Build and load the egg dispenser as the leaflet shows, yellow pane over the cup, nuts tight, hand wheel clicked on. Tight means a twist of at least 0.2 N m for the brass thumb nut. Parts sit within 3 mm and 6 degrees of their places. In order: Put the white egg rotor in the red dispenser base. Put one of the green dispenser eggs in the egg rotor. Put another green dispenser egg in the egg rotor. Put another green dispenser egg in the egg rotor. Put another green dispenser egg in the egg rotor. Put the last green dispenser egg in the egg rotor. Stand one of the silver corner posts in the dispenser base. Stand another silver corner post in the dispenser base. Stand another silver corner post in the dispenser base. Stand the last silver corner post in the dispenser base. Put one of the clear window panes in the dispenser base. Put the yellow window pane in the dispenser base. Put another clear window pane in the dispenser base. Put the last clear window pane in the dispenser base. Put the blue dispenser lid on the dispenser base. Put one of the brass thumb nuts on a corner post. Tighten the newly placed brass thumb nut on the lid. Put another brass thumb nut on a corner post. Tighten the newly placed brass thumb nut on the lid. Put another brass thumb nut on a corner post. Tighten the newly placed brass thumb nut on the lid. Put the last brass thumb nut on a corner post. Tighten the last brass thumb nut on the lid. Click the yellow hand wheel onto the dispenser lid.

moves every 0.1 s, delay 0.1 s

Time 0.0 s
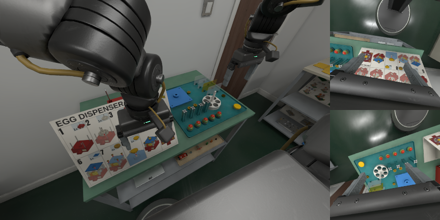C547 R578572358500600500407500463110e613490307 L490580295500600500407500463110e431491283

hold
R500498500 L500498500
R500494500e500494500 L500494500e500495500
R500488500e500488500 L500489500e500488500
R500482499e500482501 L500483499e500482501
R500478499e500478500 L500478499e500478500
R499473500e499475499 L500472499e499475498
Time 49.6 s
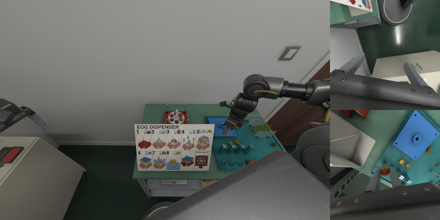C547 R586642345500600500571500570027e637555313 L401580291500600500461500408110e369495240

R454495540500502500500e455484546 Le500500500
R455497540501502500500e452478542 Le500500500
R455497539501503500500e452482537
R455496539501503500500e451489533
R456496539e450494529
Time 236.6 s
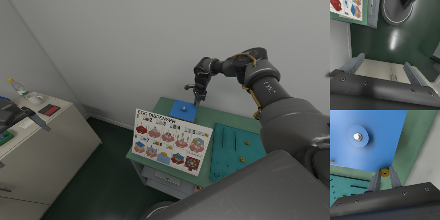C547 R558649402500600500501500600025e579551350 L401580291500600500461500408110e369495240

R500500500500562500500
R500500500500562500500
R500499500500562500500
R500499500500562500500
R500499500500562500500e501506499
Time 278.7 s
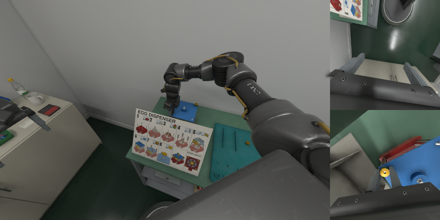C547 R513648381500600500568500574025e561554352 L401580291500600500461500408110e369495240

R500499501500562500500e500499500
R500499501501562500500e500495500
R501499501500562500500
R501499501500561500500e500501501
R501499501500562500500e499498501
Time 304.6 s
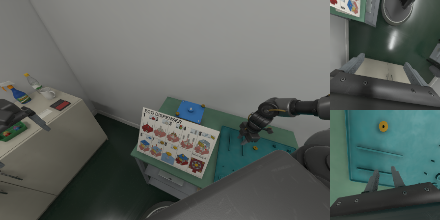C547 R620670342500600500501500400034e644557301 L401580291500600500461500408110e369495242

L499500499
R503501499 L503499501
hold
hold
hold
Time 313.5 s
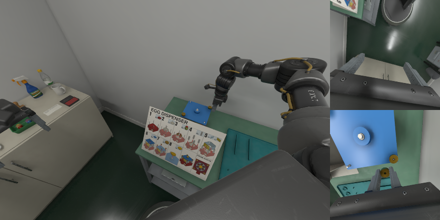C547 R580642386499600500538500592024e609551338 L401580291500600500461500408110e369495240

R459487530501480500500
R460488530500479500500
R461488530500479500500
R462488530501480500500
R467494525501483500500
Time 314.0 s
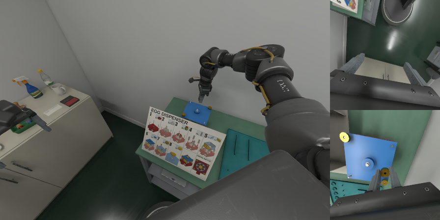C547 R560636402500600500504500600024e584547349 L401581291500600500461500408110e369495240

R474501519500486500500
R485509511500492499500
R494512505
R499509501
R501504500
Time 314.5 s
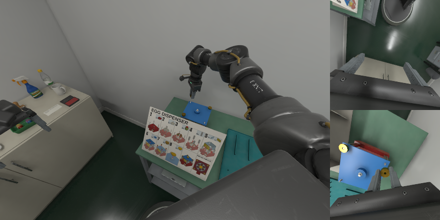C547 R550637410500600500485500599024e564550352 L401581291500600500461500408110e369495240

hold
hold
hold
hold
hold
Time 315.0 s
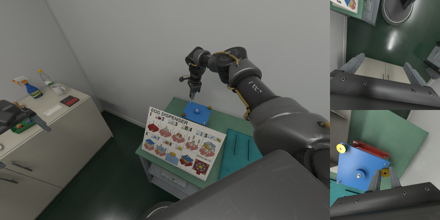C547 R549638410500600500485500599024e563551352 L401581291500600500461500408110e369495240

hold
hold
hold
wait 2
R501502500500498501500
R501505499500496501500
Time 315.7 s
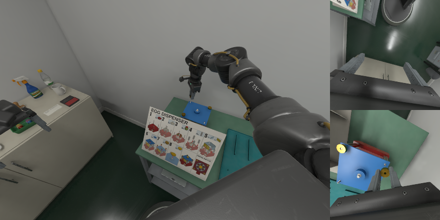C547 R550638410500600500485500599024e563551352 L401581291500600500461500408110e369495240

R501509499500493500500
R499512500500491500500
R499516500500493500500
R499518500
R500515500
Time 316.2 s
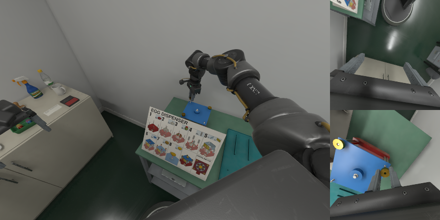C547 R549643410500600500474500597024e563554352 L401581291500600500461500408110e369495240

R500511500
R500508500
R501507500
R501504500
hold
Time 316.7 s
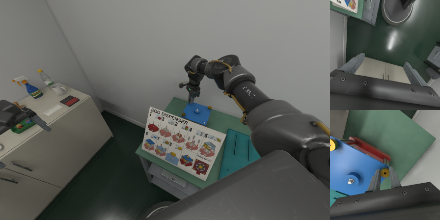C547 R549649410499600500474500597024e561558352 L401581291500600500461500408110e369495240

hold
hold
R501502500500523500500
R501502500500546500500
R501502500500560500500
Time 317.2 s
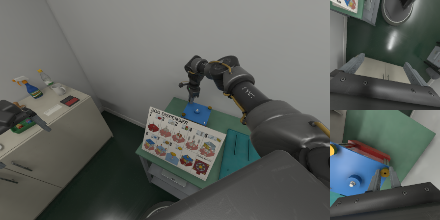C547 R549649410499600500492500600024e561559352 L401581291500600500461500408110e369495240

R501502500500562500500
R501502500500563500500e497507500
R501502500500563500500e500504500
R501502500500563500500e503501500
R501502499500562500500e502501500
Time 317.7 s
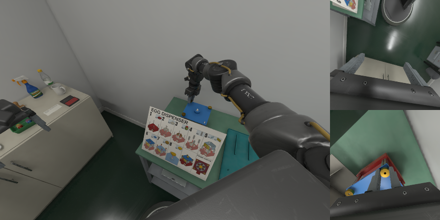C547 R549648410499600500582500558024e559562352 L401580291500600500461500408110e369495240

R501502499500563500500e501501500
R501501499500563500500e500501500
R501501499499562500500e498501500
R501501499499562500500e498501500
R501501499500561500500e500501500
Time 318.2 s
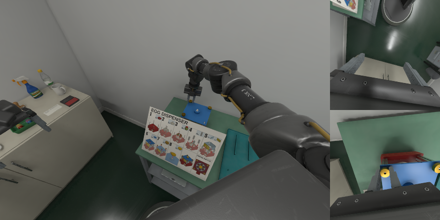C547 R550648410500600501591500458024e559562352 L401581291500600500461500408110e369495240

R500501499500562500500e500500500
R500501499500562500500e499500500
R500501499499562500500e497500500
R500501499499563500500e496501500
R500501500500562500500e498502500
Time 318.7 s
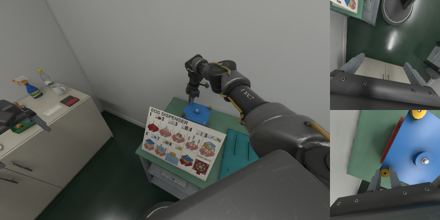C547 R549648410500600500509500400024e558562352 L401581291500600500461500408110e369495240

R500501500500562500500e498501500
R500501500500562500500e499500500
R500501500500562500500e501499500
R500501500500561500500e500500500
R500501500500561500500e499501500
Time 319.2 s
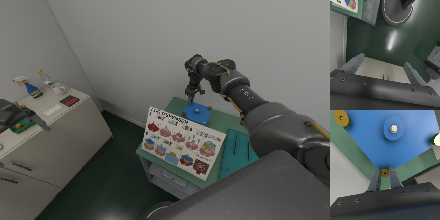C547 R549648410500600500418500443024e558562352 L401580291500600500461500408110e369495240

R500501500500562500500e499501500
R500501500500562500500e499501500
R500501500500557500510
R501501500500538500508
R501501500500513500500
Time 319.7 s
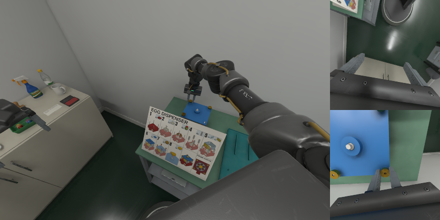C547 R549648410500600500408500538024e557562352 L401580291500600500461500408110e369495240

R500501501500479500500
R499499501500455500500
R500499500500441500500
R501499499500438500500
R501500500500438501500
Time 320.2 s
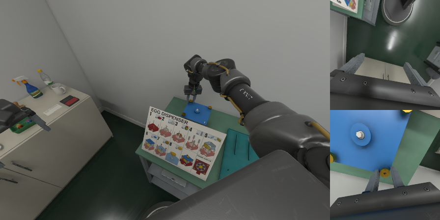C547 R549648410500600500401500486032e558561352 L401580291500600500461500408110e369495240

R500500500500439501500
R500500500500438500500e504493500
R500500499500438500500e502498500
R500499500500439500500e500501499
R500499500500439500500e500501500
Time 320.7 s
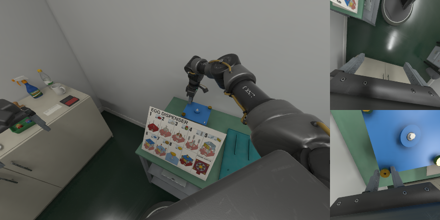C547 R549648410500600500463500407032e561557352 L401580291500600500461500408110e369495240

R500500500500439500500e500499500
R500500500500438500500e500500500
R500500500500438500500e500500500
R500500500500438500500e501500499
R500500500500438500500e501499500
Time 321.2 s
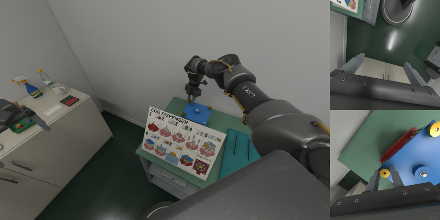C547 R549648410500600500561500421032e561557352 L401580291500600500461500408110e369495240

R500499500500438500500e501499500
R500500500500438500500e501499499
R500500500500438500500e501500499
R500500500500438500500e501500500
R501500500500438501500e503499500
